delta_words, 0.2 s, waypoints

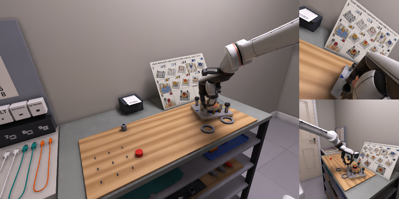R 253 367 691, -1 100 0, -19 0 98, 13, tips 23 43 176, 21 90 178, 9 63 100, -14 58 88, -31 57 80. Base. Camera 1257, -3 42 91, 100 8 0

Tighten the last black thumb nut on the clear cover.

R right 0 tipaway 0 open 1t488501500i511499500m500500499r500500500l500500500 B500500500
